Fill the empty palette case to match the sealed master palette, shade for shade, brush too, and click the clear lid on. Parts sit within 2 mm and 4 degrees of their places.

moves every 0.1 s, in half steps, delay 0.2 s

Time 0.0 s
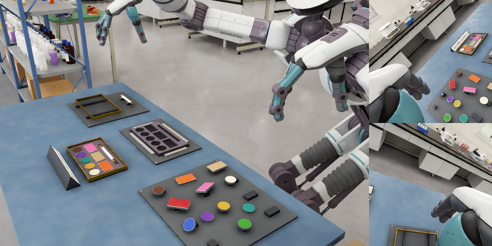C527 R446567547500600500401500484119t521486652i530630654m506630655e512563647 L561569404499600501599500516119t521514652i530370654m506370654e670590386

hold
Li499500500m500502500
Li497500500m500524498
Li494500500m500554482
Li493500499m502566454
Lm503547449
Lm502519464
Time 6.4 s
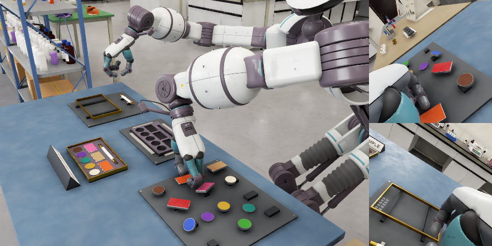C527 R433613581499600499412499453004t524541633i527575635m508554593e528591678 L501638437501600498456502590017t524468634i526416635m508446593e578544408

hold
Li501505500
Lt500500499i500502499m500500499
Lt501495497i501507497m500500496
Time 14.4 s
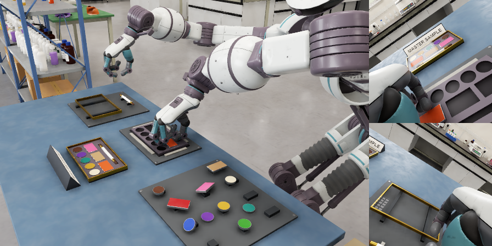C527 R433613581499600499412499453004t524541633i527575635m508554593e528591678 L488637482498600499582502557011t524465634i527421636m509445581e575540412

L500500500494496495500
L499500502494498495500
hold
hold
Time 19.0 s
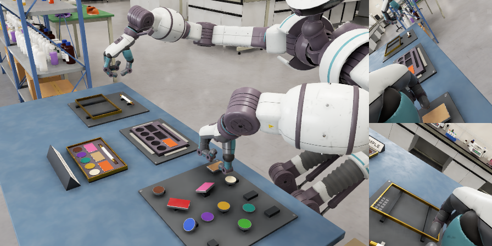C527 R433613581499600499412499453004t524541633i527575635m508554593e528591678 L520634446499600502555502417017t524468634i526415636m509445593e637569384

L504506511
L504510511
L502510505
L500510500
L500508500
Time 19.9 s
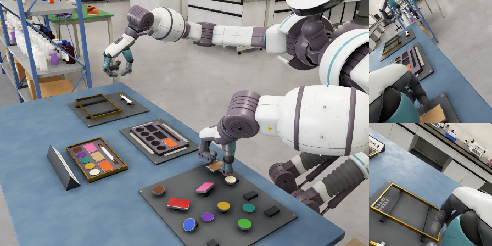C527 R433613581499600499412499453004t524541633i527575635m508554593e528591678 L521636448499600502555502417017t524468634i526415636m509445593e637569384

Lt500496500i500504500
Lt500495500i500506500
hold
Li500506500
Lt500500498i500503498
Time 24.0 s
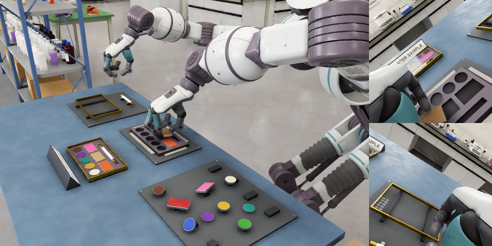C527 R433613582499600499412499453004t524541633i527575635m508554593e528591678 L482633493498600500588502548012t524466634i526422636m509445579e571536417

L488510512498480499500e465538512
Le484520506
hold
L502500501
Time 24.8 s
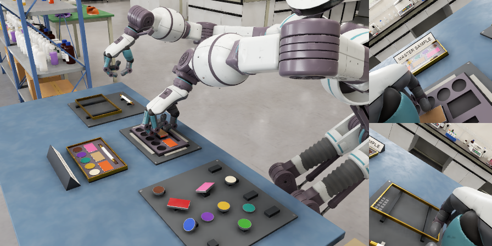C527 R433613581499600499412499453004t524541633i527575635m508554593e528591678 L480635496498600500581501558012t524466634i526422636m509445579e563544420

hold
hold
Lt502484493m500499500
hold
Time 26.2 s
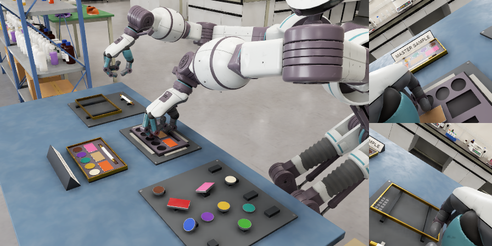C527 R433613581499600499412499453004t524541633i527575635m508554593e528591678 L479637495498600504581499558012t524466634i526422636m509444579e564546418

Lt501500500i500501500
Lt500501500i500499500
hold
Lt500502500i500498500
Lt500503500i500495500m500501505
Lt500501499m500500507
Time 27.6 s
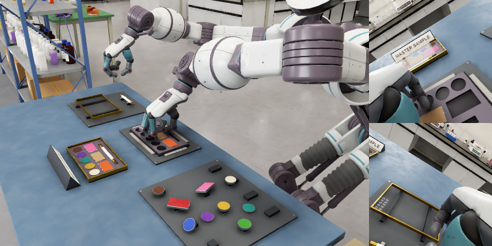C527 R433613581499600499412499453004t524541633i527575635m508554593e528591678 L479637495498600504581499558015t524467633i526417635m509446592e564546418

L507472481497512496500
L516472459496524494500
L526474433495532493500
L534474416495536491500e595508428
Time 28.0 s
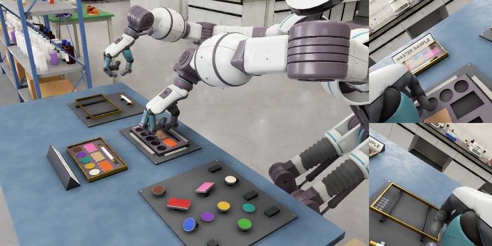C527 R433613582499600499412499453004t524541633i527575635m508554593e528591678 L481631490501600502587498549017t524468633i525416635m509446592e570544414

L539478410494538490500e599518430
L539480410494540490500e601524434
L539484410494538490500e600524442
L538486407495538488500e596528449
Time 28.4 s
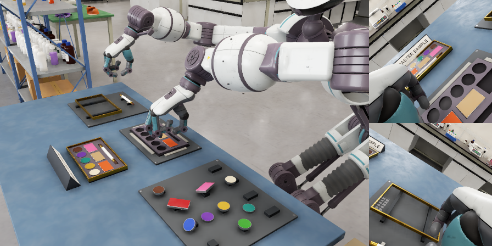C527 R433613581499600499412498453004t524541633i527575635m508554593e528591678 L490627472507600496597494523017t524468633i525416635m509446592e589547401

L538492407495538488500
L538494407494538490500
L540498408494538490500
L540500408494538490500
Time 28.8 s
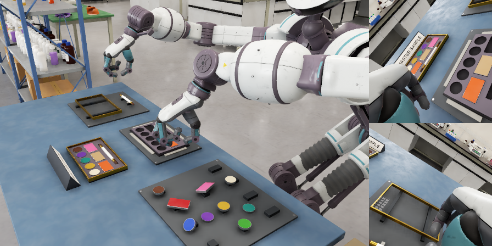C527 R433613581499600499412499453004t524541633i527575635m508554593e528591678 L498625453511599489599488497017t524468633i525416635m509446592e608553391

L539506410495538488500e570540476
L537508411495538488500e561540481
L536516417495540488500e549536486
L531518426494538490500
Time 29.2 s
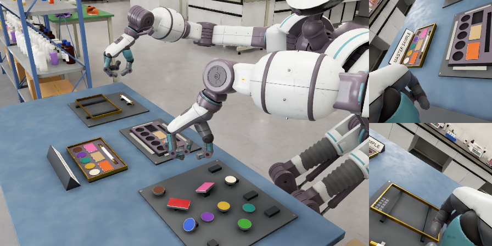C527 R433613581499600499412498453004t524541633i527575635m508554593e528591678 L505626436514598483595482474017t524468633i525416635m509446592e623561386

L525518443493532492500
L517514461495526493500
L509508482
L503504495499504497500
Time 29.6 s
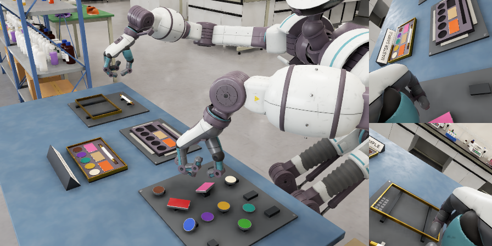C527 R433613581499600499412499453004t524541633i527575635m508554593e528591678 L511629424514596475585476453017t524468633i525416635m509446592e630565384

hold
hold
L500504509495498496500
L499508515493498492500
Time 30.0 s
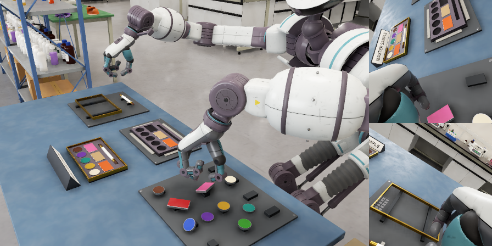C527 R433613581499600499412499453004t524541633i527575635m508554593e528591678 L511630423514596475584475452017t524468633i525416635m509446592e630565384

L498514513
L501522503
L504526497
L504524495
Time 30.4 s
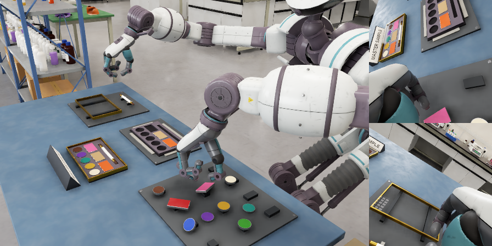C527 R433613582499600499412499453004t524541633i527575635m508554593e528591678 L511633425518594472583470453017t524468633i525416635m509446592e626564385

L502516496
L501510498
hold
hold
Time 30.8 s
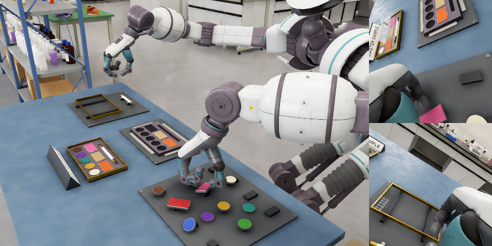C527 R433613581499600499412499453004t524541633i527575635m508554593e528591678 L512636424518594472583470453017t524468633i525416635m509446592e627565385

hold
Lt500497500i500503500
Lt500495500i500505500
Li501505500
Li501505500
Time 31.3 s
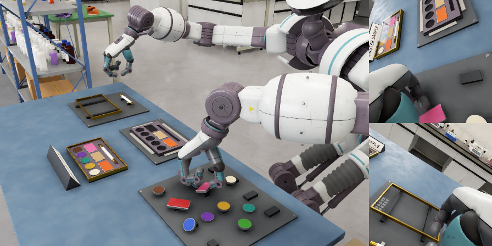C527 R433613581499600499412499453004t524541633i527575635m508554593e528591678 L512636424518594472583470453013t524466633i526419635m509446592e627565385

L500502500t500501499i500502499
L500502500t501495497i501507496m500500498
Lt502489495i502511494m500501496
Lt501487495i502512495
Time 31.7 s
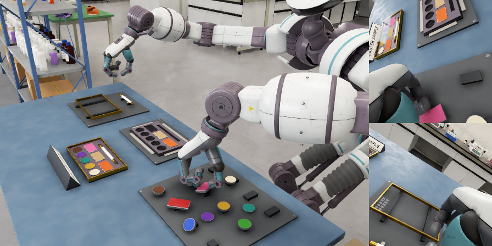C527 R433613581499600499412499453004t524541633i527575635m508554593e528591678 L512637424518594472583470453012t524466633i526421635m509446591e627565385

Lt501486495i502513495m500500496
Lm500500496
Lm500500496
Lt501485494m500500496
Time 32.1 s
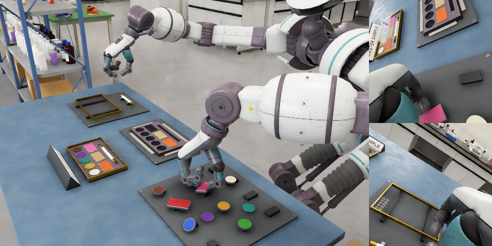C527 R433613581499600499412499453004t524541633i527575635m508554593e528591678 L512636424518594472583470453011t524465634i526421635m509446586e627565385

hold
L500498500m500500496
L500492500
L500486500
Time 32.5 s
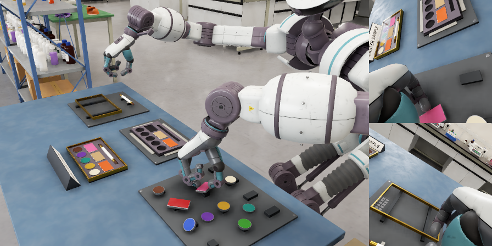C527 R433613581499600499412499453004t524541633i527575635m508554593e528591678 L512636424518594472583470453011t524465634i526421636m509446582e627565385

L500482500m500498498
L493480514502494501500
L480478541503482504500
L466478570501472507500e454474511
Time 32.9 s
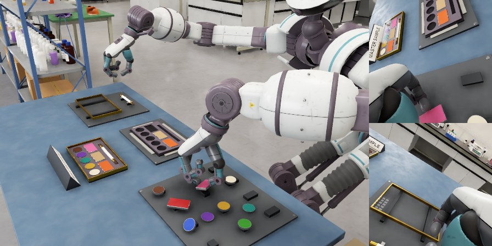C527 R433613581499600499412499453004t524541633i527575635m508554593e528591678 L511633425518595473584471455012t524465634i526421636m509444579e627564385

L455480592502466510500e438466517
L451484601504462511500e426460524
L450488602504462511500e419456529
L450492602504462511500e414460534
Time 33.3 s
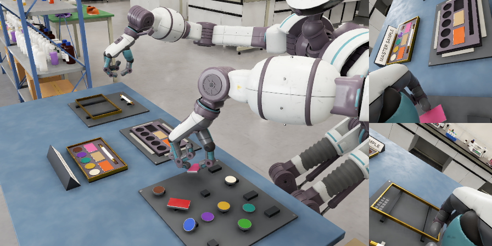C527 R433612581499600499412499453004t524541633i527575635m508554593e528591678 L503629442519596479594476475012t524465634i526421636m509444579e615557388

L449494604505462512500
L451498605505462512500
L451502605505464512500
L451504605504464511500e402470559
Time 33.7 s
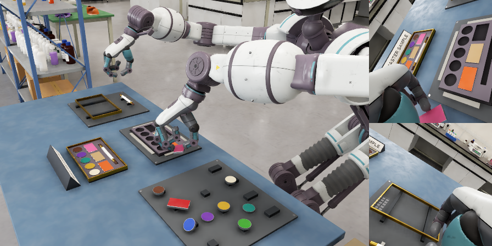C527 R433613581499600499412499453004t524541633i527575635m508554593e528591678 L491628466516598488599484504012t524465634i526421636m509444579e596548397

L451506605504462511500e398476568
L451510605505462512500e400480573
L452514603505462512500e400484582
L454518598504462511500e405496581
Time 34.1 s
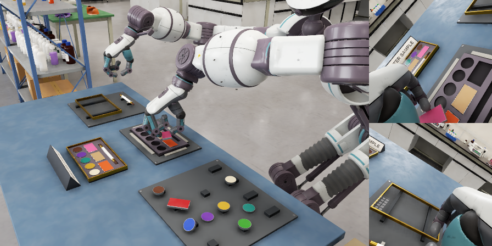C527 R433613581499600499412499453004t524541633i527575635m508554593e528591678 L482629485513599494596489526012t524465634i526421636m509444579e575542411

L458520591503464512500e408536571
L466520575504466511500e424560550
L475520552503472508500e443562535
L485514531502480505500e464542523
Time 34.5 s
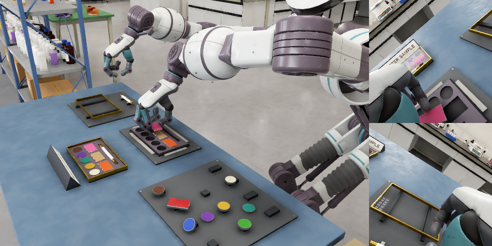C527 R433613582499600499412499453004t524541633i527575635m508554593e528591678 L473633504507600499587495550012t524465634i526421636m509444579e557547425

L493506514e482518514
L500502504e497504501
Le502502496
hold
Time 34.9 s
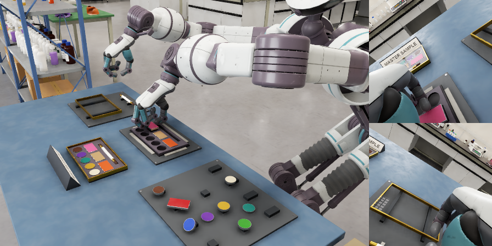C527 R433613581499600499412499453004t524541633i527575635m508554593e528591678 L471635508504600500582496557012t524465634i526421636m509444579e552553429

hold
L500504500501500503500
L499506497502498505500
L499506497502498505500
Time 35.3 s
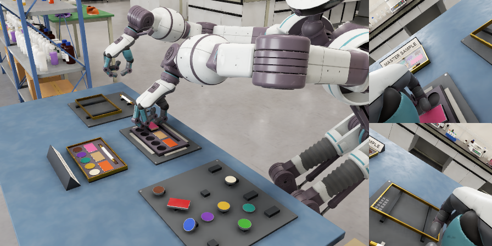C527 R433613581499600499412499453004t524541633i527575635m508554593e528591678 L471635508504600501582497557012t524465634i526421636m509444579e552553428

hold
hold
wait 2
L498502499
L498504499500498500500
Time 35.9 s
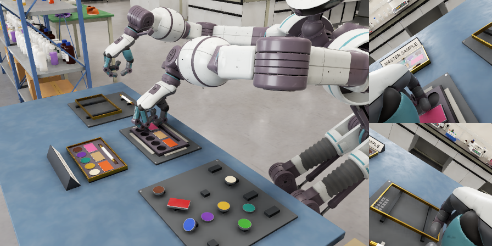C527 R433613581499600499412499453004t524541633i527575635m508554593e528591678 L471636508501600501581498558012t524465634i526421636m509444579e552554428

L500508500
Lt503485493
hold
hold
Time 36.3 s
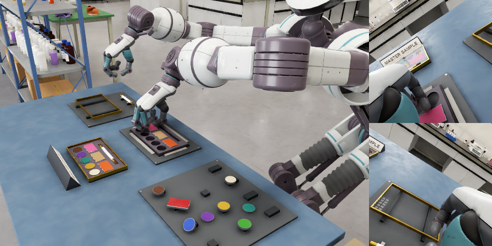C527 R433613581499600499412499453004t524541633i527575635m508554593e528591678 L471637508501600501581498559012t524465634i526421636m509444579e552554428

hold
Lt501492497i501507497
Lt499500500i500501500
Lt500501500i500499500
hold
Lt501502500i500498500
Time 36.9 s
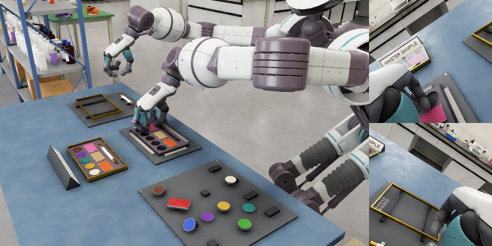C527 R433613581499600499412499453004t524541633i527575635m508554593e528591678 L471637508501600501581498559013t524466634i526421635m509444579e552554428

Lt500502500i499498500
Li499497500
Li500497500
Li500497500
hold
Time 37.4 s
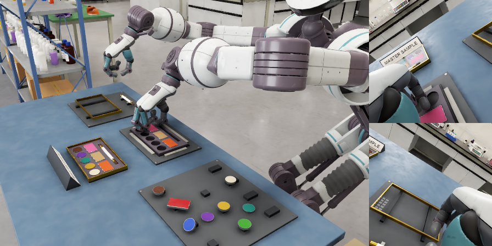C527 R433613581499600499412499453004t524541633i527575635m508554593e528591678 L471637508501600501581498559016t524468634i526418635m509444579e552554428

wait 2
L500490500t500501500i499499501
L502478496500502500500
L514472480500506500500m500501504
L531476459500510500500m500500507
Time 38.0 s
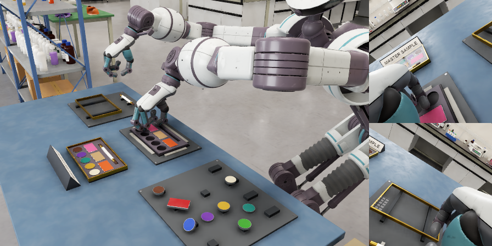C527 R433613581499600499412499453004t524541633i527575635m508554593e528591678 L471636508501600501581498559018t524468634i525416636m509444579e552553428

L549478437500512500500i500500499m500500507e567498430
L558478422499514502500m500500508e583504420
L564482415499514502500m500501506e598506414
L566488414500514500500t500499500m500501505e606512416
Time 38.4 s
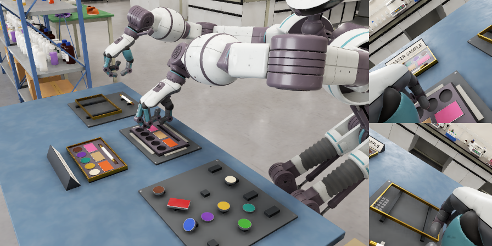C527 R433613581499600499412499453004t524541633i527575635m508554593e528591678 L478631499501600501585499553018t524468634i525416636m509445586e565552415

L564490414500514500500e609518422
L564492413500514500500m500500502e616522426
L564496413500514500500e619526434
L566500414501514498500e623534440
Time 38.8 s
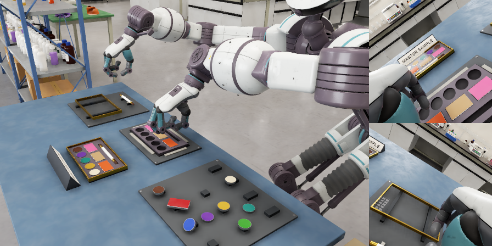C527 R433613581499600499412499453004t524541633i527575635m508554593e528591678 L491628481500600500590500543017t524468634i525416635m509446592e587555399

L564502413501516498500e626542448
L564502413498516499500
L567506413498514499500
L566508414500514500500
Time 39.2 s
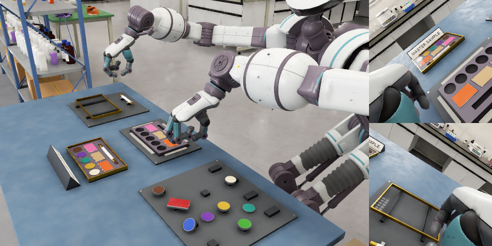C527 R433613581499600499412498453004t524541633i527575635m508554593e528591678 L505628464500600501594500533017t524468634i525416635m509446593e614563388

L566512414500514500500
L564516415500514500500
L558520422500514500500
L551520432500514500500
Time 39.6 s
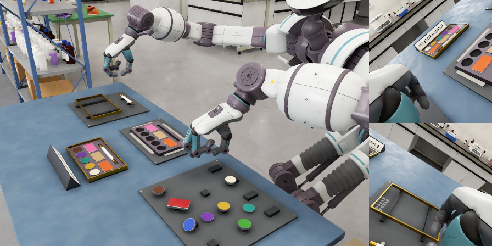C527 R433613581499600499412498453004t524541633i527575635m508554593e528591678 L518630446499600500597501523017t524468634i525416635m509446593e641575383

L542518447500512500500
L530516461500510500500
L514510480
hold
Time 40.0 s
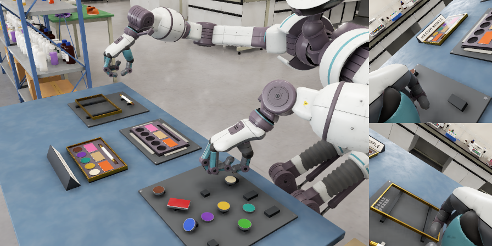C527 R433613581499600499412498453004t524541633i527575635m508554593e528591678 L528633433498600500599502514017t524468634i525416635m509446593e659585384

hold
L500500500
hold
L502504501
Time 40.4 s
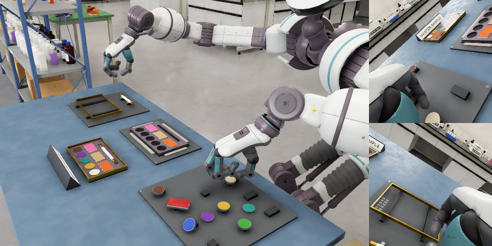C527 R433613581499600499412499453004t524541633i527575635m508554593e528591678 L529634432498600500599502512017t524468634i525416635m509446593e660586384

L502506501
L502510501
L500508500
L500506500
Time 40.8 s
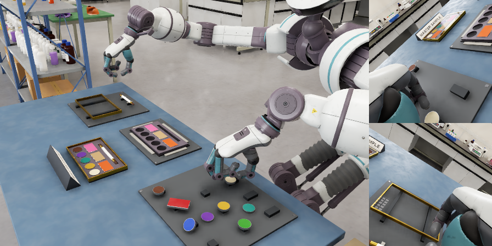C527 R433613581499600499412499453004t524541633i527575635m508554593e528591678 L530635432498600500599502512017t524468634i525416635m509446593e661586384

hold
hold
hold
Lt500497499i501503500
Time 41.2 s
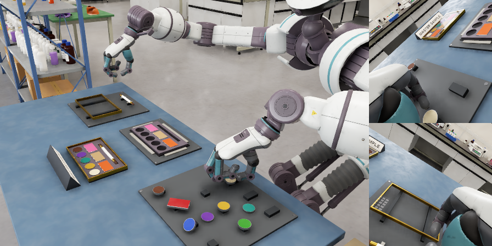C527 R433613581499600499412499453004t524541633i527575635m508554593e528591678 L530636432498600500599502512017t524468634i525416635m509446593e661586384

Lt500495499i501505500
Lt500496500
Li500505500
Lt500501500i500502500
Lt500498498i500504498m500500499
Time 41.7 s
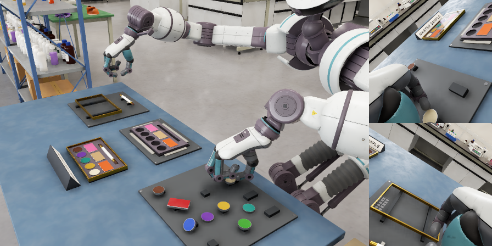C527 R433613581499600499412499453004t524541633i527575635m508554593e528591678 L530636432498600500599502512011t524464634i526421636m509446593e661586384

Lt501492496i502508496m500501496
Lt501488494i502512494
Lm500500496
Lt501486494i502514494m500500496
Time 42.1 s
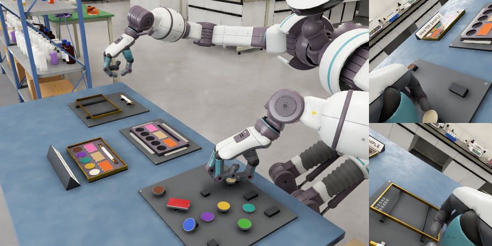C527 R433613581499600499412499453004t524541633i527575635m508554593e528591678 L530636432498600500599502512010t524465633i526421635m509446590e661586384

Lm500500496
Lm500500496
Lm500500496
L500496500
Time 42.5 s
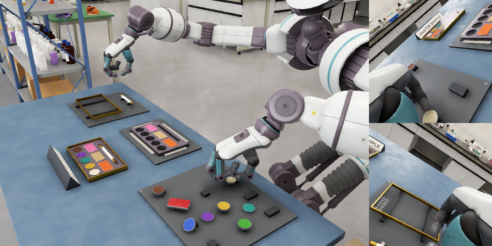C527 R433613581499600499412499453004t524541633i527575635m508554593e528591678 L530636432498600500599502512010t524465633i526422635m509446584e661586384

L500490500m500500496
L500484500
L500484500
L488482510t502486494m500498499
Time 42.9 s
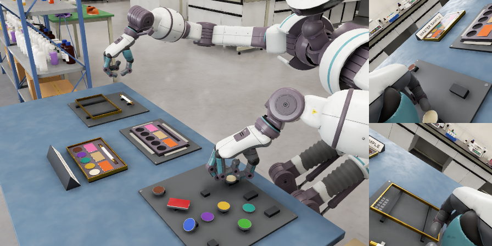C527 R433613581499600499412499453004t524541633i527575635m508554593e528591678 L530634432498600500599502512010t524465633i526422636m509446580e661586384

L468478529
L445476549
L429480563
L420484572e378440499
